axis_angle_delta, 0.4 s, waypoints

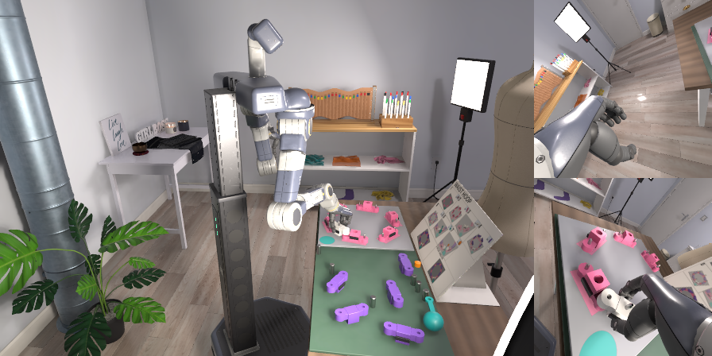R 325 -108 50, 0 0 -100, 97 26 0, 30, tips 16 22 124, 25 67 125, 8 67 124, -10 43 56, -22 41 51. L 303 471 212, 0 0 -100, -100 -8 0, 49, tips 15 -15 124, 21 -79 125, 4 -79 125, -12 -79 122, -28 -81 109. Base. Camera -400 -1278 849, 31 87 -38, 94 -35 -4

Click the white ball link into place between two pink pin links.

right position: 0.0 0.0 -0.5; rotation: 0.04 0.47 0.88 0.2; gripper: 3.5; thumb: 0.0 -0.3 0.0; index: 0.0 0.4 0.0; middle: 0.0 0.3 0.1; ring: 0.0 0.0 0.0; little: 0.0 0.0 0.0
left position: 0.0 0.0 0.0; rotation: 0.93 -0.35 -0.04 0.1; gripper: 4.9; thumb: 0.0 0.1 0.0; index: 0.0 0.0 0.0; middle: 0.0 0.0 0.0; ring: 0.0 0.0 0.0; little: 0.0 0.0 0.0
base: 0.0 0.0 0.0
